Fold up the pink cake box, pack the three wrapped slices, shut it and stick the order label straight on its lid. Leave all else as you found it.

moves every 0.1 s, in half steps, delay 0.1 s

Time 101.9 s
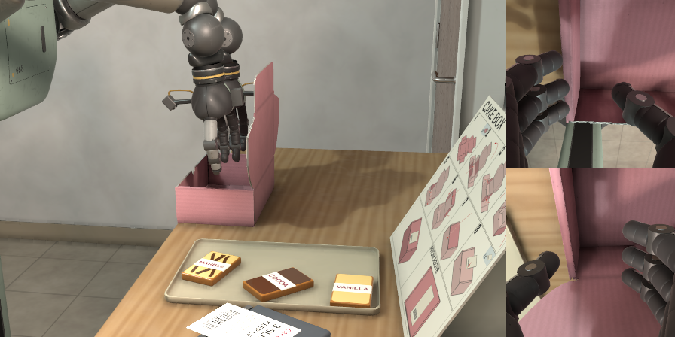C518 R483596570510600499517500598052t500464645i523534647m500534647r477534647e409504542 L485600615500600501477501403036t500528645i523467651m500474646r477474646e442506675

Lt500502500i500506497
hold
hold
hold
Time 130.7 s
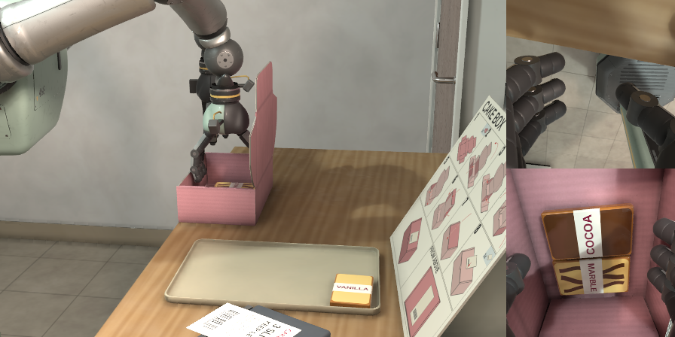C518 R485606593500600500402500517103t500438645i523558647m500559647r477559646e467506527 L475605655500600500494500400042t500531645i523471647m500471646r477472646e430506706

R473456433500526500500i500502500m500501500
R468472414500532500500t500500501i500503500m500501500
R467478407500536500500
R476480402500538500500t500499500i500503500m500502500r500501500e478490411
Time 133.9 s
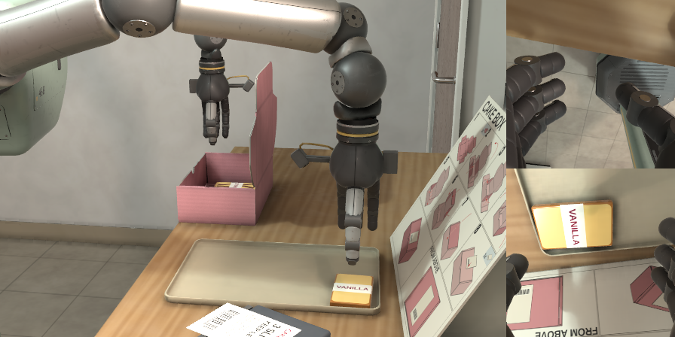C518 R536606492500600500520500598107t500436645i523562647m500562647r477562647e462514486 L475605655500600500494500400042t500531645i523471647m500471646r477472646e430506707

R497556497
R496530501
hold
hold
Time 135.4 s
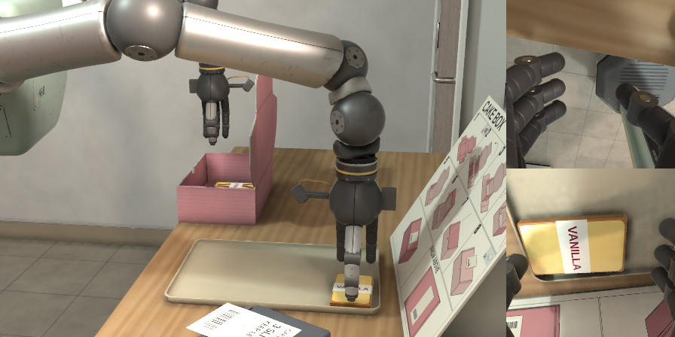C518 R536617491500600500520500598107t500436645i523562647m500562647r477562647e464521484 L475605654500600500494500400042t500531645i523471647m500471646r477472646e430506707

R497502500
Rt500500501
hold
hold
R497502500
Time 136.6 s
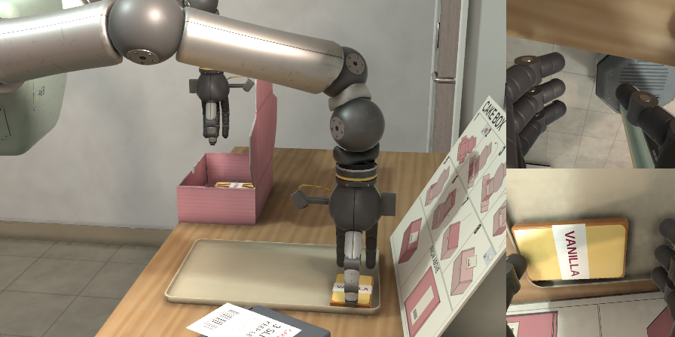C518 R536619492500600499520501598108t500436645i523562647m500562647r477562647e464522485 L475605654500600500494500400042t500531645i523471647m500471646r477472646e430506707

R500504516
R501502523
R501502526t500505501
R501502526
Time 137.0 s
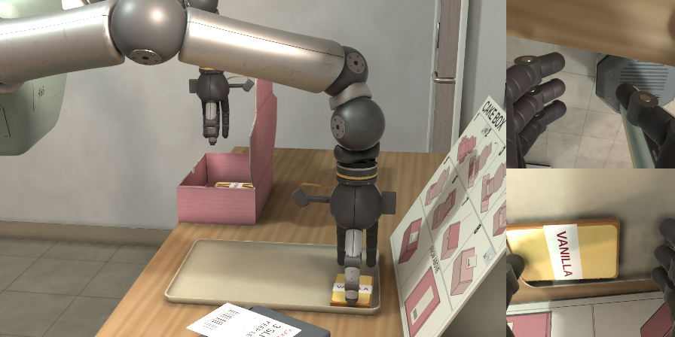C518 R536619494500600499520501598110t500433645i523562647m500562647r477562647e465523487 L475605654500600500494500400042t500531645i523471647m500471646r477472646e430506706

R501502523t500506501
R500502516
Rt500507501
hold
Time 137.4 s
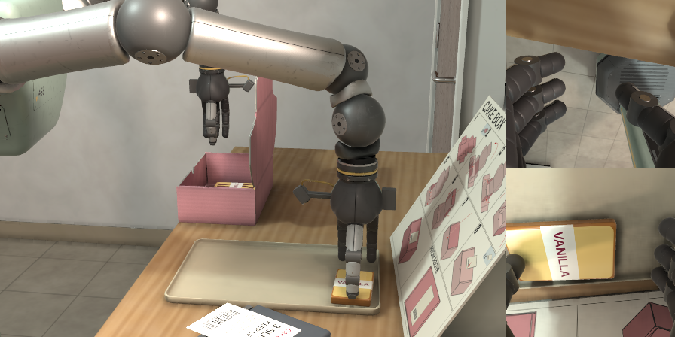C518 R537619498500600499520501598110t500434644i523562647m500562647r477562647e466523489 L475605654500600500494500400042t500531645i523471647m500471646r477472646e430506706

Rt500508501
hold
R496496498
R492490491t500507502
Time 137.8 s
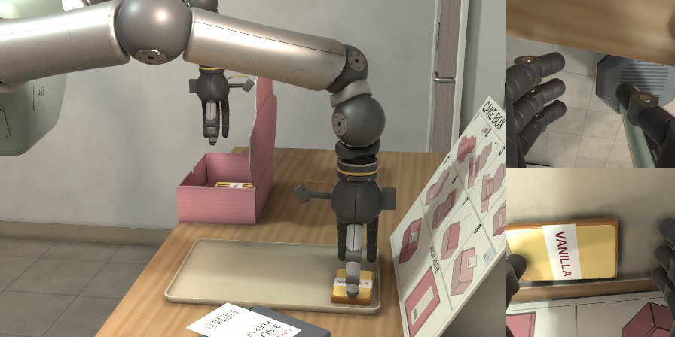C518 R537619498500600499520501598108t500436644i523562647m500562647r477562647e466523489 L475605654500600500494500400042t500531645i523471647m500471646r477472646e430506707

R490492482
R489498478t500502501
R493506485t500497500
R497512497t500495499
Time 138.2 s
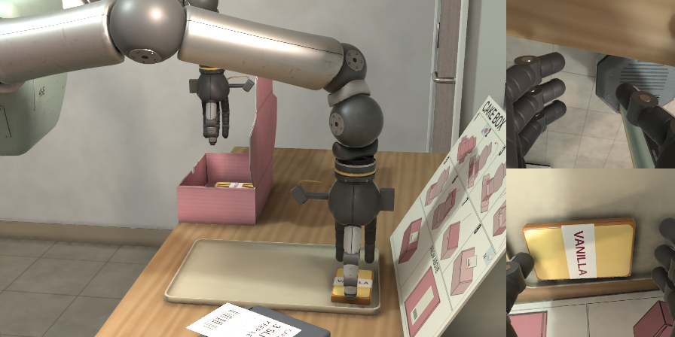C518 R536618494500600500520500598103t500441646i523562647m500562647r477562647e464522486 L475605654500600500494500400042t500531645i523471647m500471646r477472646e429506707

R500514506t500495499
R499510511
hold
hold
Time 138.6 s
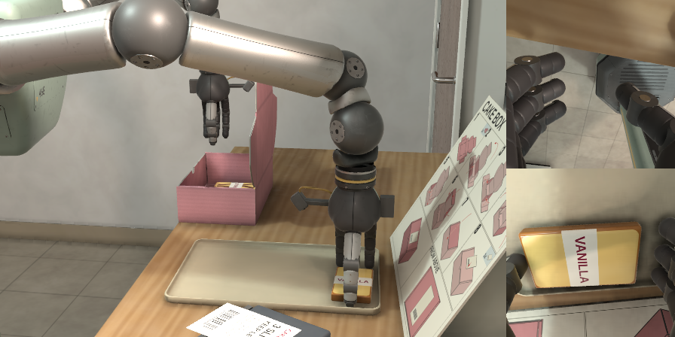C518 R536621496500600500520500598108t500436645i523562647m500562647r477562647e465524486 L475605654500600500494500400042t500531645i523471647m500471646r477472646e430506707

hold
Rt500505500i500497500m500497500r500496500
Rt500508500i500493500m500493500r500493500
Rt500511500i500490500m500490500r500490500
Rt500510500i500489500m500489500r500489500
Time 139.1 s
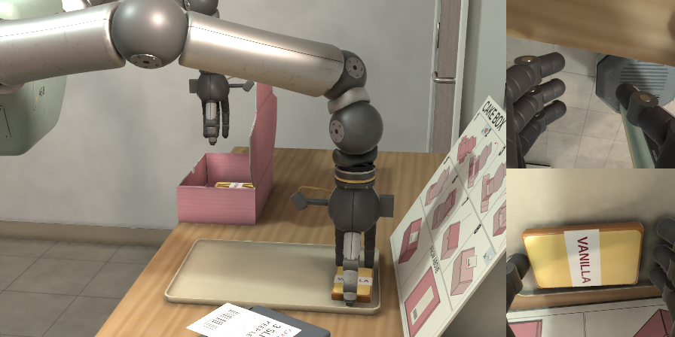C518 R536621496500600500520500598102t500439645i523559647m500559647r477558646e465524486 L475605654500600500494500400042t500531645i523471647m500471646r477472646e430506707

Ri500495500m500495500r500495500
Rt500497500i500500501m500499500r500499500
Rt500503501i500499500m500498500r500498500
Rt500508502i500496501m500496501r500496501
Rt500510501i500494500
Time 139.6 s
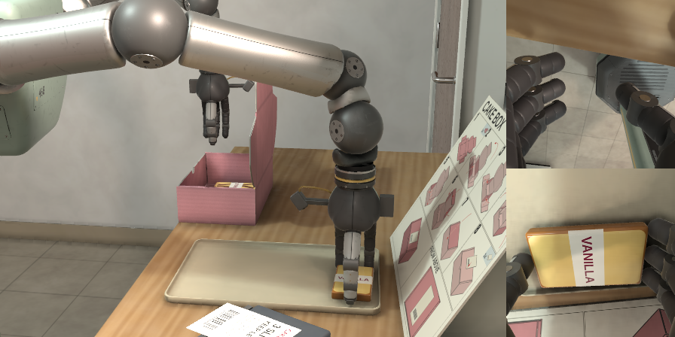C518 R536621496500600500520500598092t500442645i523553647m500553646r477552646e465524486 L475605654500600500494500400042t500531645i523471647m500471646r477472646e430506707

Rt500513500i500492500m500493500r500492500
R497500500t500512500i500492500m500492500
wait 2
R490460504500496500500m500494500
R477426510500490500500
R450430525500480500500
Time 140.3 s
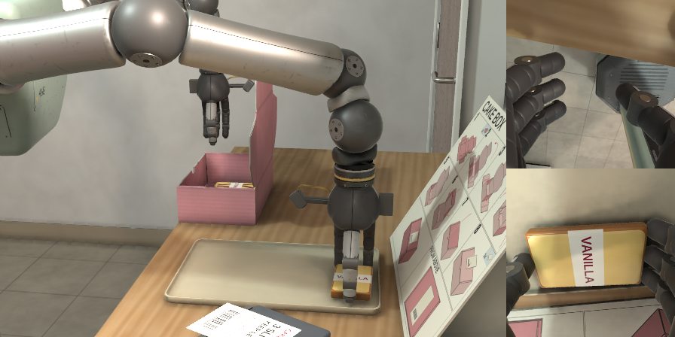C518 R535618496500600500519500598090t500443645i523552647m500551647r477551646e464522485 L475605654500600500494500400042t500531645i523471647m500471646r477472646e430506707

R424458540500470500500
R415474545500464500500
R412476548500462500500
R410478549498462501500e469472474
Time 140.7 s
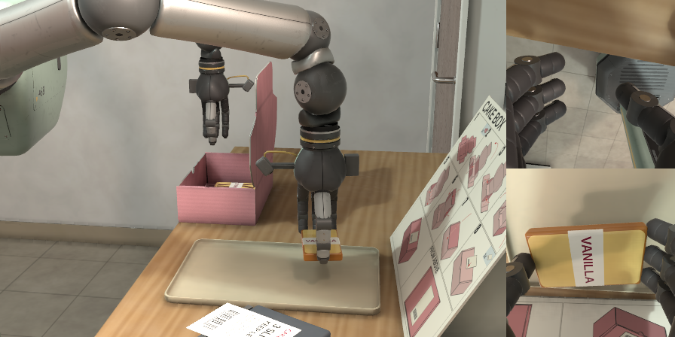C518 R522607504501600500498500600090t500443645i523552647m500551647r477551646e456512476 L475605654500600500494500400042t500531645i523471647m500471646r477472646e429506707

R409480550500462503500e473472481
R409482550500462503500
R410482549500462503500
R414482551501462502500
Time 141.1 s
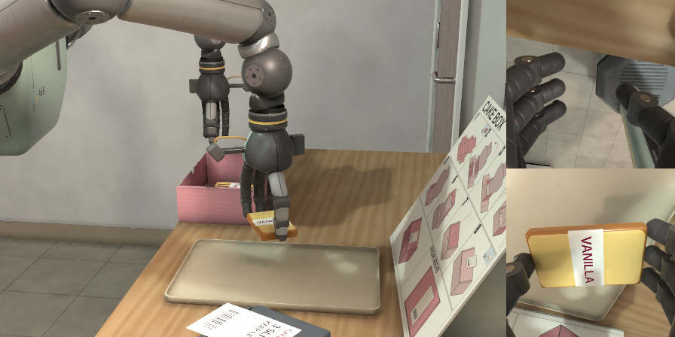C518 R503603515501600500470501595090t500443645i523552647m500551647r477551646e449507469 L475605654500600500494500400042t500531645i523471647m500471646r477472646e430506707

R421482553501462502500
R425484557500462503500e499478514
R431484560498462501500
R443484566500462500500
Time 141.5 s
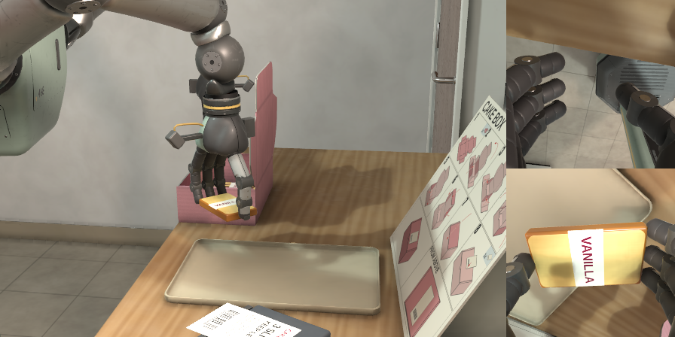C518 R485599527500600500444500583090t500443645i523552647m500551647r477551646e446503469 L475605654500600500494500400042t500531645i523471647m500471646r477472646e430506706

R457486572501462502500
R473490582500462503500
R488492587500464503500e536480575
R498494589500464500500e533482580
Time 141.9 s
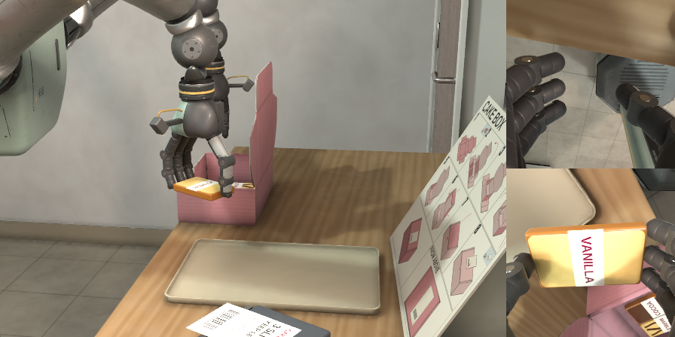C518 R476596543500600500422500563090t500443645i523552647m500551647r477551646e451499479 L475605654500600500494500400042t500531645i523471647m500471646r477472646e430506706

R503496585500462500500e531490579
R508502586501462502500e530496580
R514508583501462502500
R519512579500462500500
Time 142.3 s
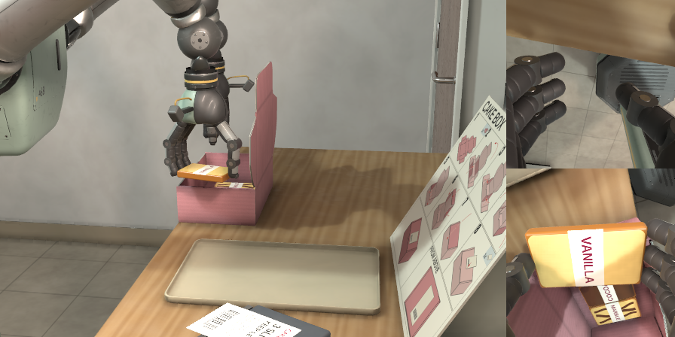C518 R477596563500600499408500539090t500443645i523552647m500551647r477551646e458496497 L475605655500600500494500400042t500531645i523471647m500471646r477472646e430506706

R519510574502466499500
R511506546502478499500
hold
hold
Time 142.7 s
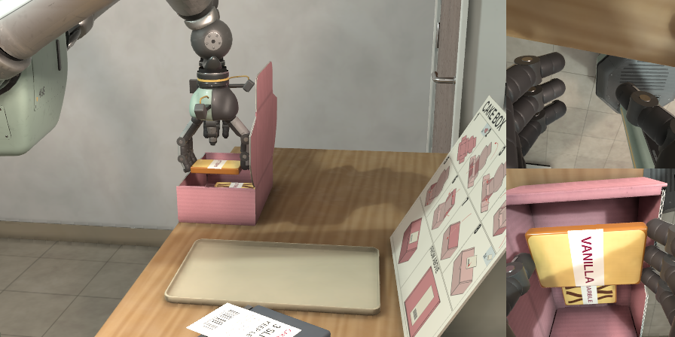C518 R481598578500600499401500516090t500443645i523552647m500551647r477551646e462497512 L475605655500600500494500400042t500531645i523471647m500471646r477472646e430506706

hold
hold
hold
R507532499
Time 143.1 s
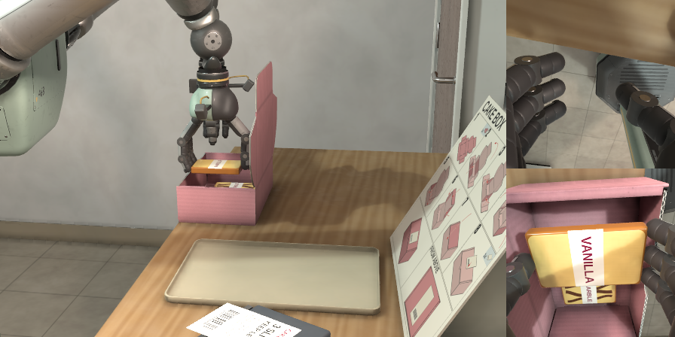C518 R481598577500600500401500515090t500443645i523552647m500551647r477551646e462497511 L475605654500600500494500400042t500531645i523471647m500471646r477472646e430506706

R516564500
R511572498e523542514
R504564499e518534511
R497552497
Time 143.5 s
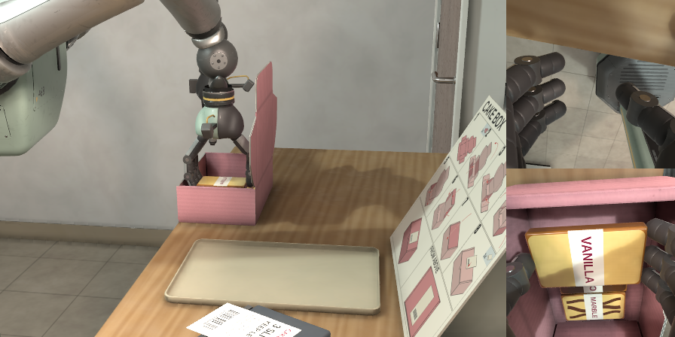C518 R483609578500600500401500516090t500443645i523552647m500551647r477551646e465503514 L475605655500600500494500400042t500531645i523471647m500471646r477472646e430506706

R496540498
R499530498
R499526498
R499516498
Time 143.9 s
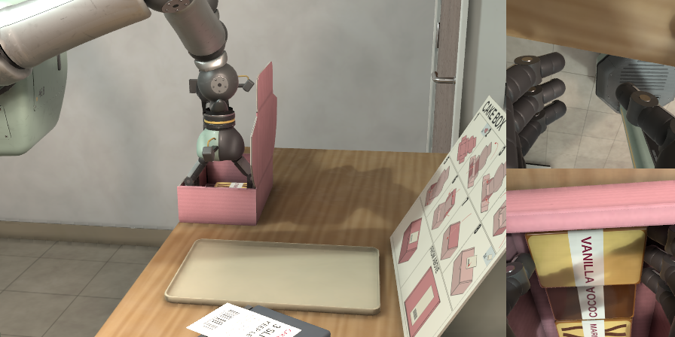C518 R483619578500600499401500516090t500443645i523552647m500551647r477551646e468509515 L475605655500600500494500400042t500531645i523471647m500471646r477472646e430506706

hold
hold
Rt500506500i500497500m500497500r500497500
Rt500501500i500500501m500500501r500500501
Rt500499500i500501500m500501500r500501500
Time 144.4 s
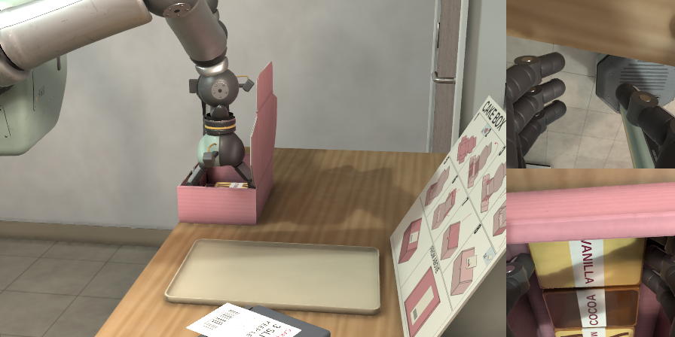C518 R483621578500600500401500516091t500443645i523552647m500551646r477551646e468510516 L475605654500600500494500400042t500531645i523471647m500471646r477472646e430506706

Ri500501500m500501500r500501500
R497502497t500499500i500501500m500501500r500501500
Rt500499500i500502500m500502500r500502500
Rt500496500i500505500m500505500r500505500
Rt500496500
Rt500496500i500505500m500505500r500505500
Ri500504500m500504500r500504500
R497482497i500504500
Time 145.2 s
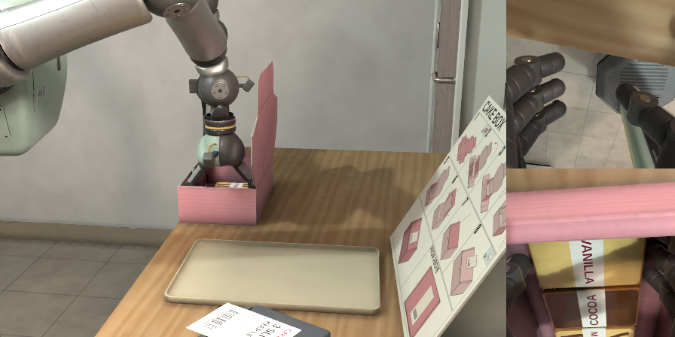C518 R483621578500600500401500516100t500438645i523556647m500556647r477556646e468510515 L475605655500600500494500400042t500531645i523471647m500471646r477472646e430506706

R497450497
R497418500i500499500m500499500r500501500
R496398498t500503500i500500499e471438488
R496414498t500504500r500499500
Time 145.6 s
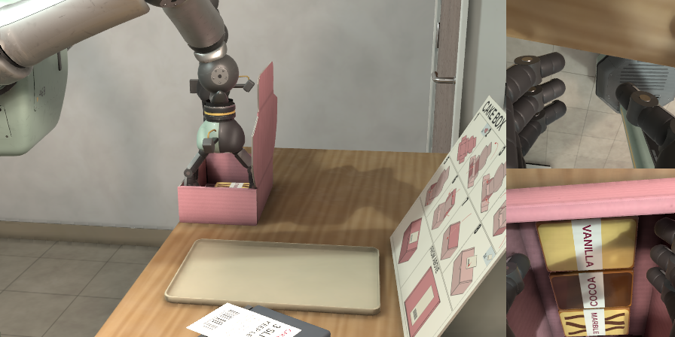C518 R483611578500600500401500516103t500438645i523559647m500558647r477558646e466505514 L475605654500600500494500400042t500531645i523471647m500471646r477472646e430506706

R497456497t500508501i500499501m500497501r500496501
Rt500512501i500496501m500495501r500493501
Rt500499500i500499500m500499500r500499500
Rt500501500i500497500m500499500r500499500
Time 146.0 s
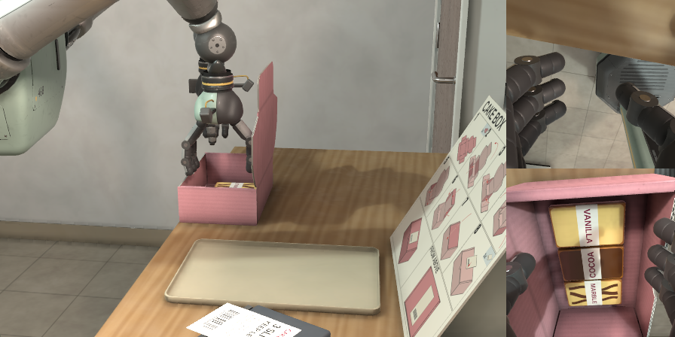C518 R483600577500600500401500516093t500444646i523557647m500555647r477555647e462498512 L475605655500600500494500400042t500531645i523471647m500471646r477472646e430506706

Rt500495499i500501499m500502499r500503499
hold
Ri500501500
Rm500501500
